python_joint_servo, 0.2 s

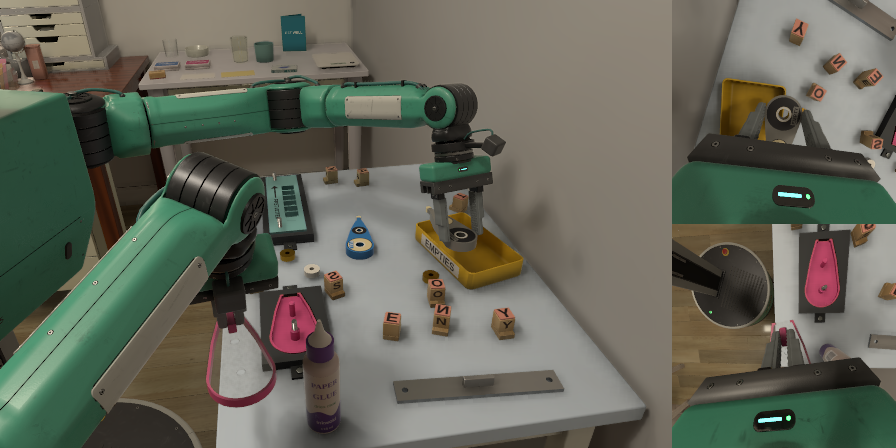R joints 86 33 -71 110 -73 93 -41, 482 -52 142, -18 28 -94, 86 51 -1, 10. L joints 86 42 -74 72 92 -83 -26, 753 280 99, 19 -29 -94, -83 -56 1, 53. Torso joints 466. Base. Camera 734 -500 560, -21 84 -51, 97 24 -2
right.servo_j([1.509, 0.572, -1.233, 1.919, -1.279, 1.628, -0.718])
right.gripper.move(0.010)
left.servo_j([1.499, 0.725, -1.296, 1.254, 1.610, -1.447, -0.461])
left.gripper.move(0.053)
torso.move(0.466)
base.move(0.000, 0.000, 0.000)

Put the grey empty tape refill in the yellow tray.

right.gripper.move(0.008)
left.servo_j([1.492, 0.694, -1.291, 1.128, 1.596, -1.437, -0.536])
left.gripper.move(0.049)
